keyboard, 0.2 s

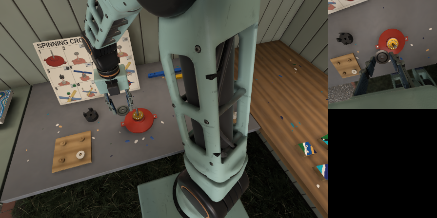R -167 500 374, -1 100 -1, 96 1 27, 51. Base. Camera 647, 0 81 59, 100 0 0

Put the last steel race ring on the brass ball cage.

> d32 r10 w22 x10
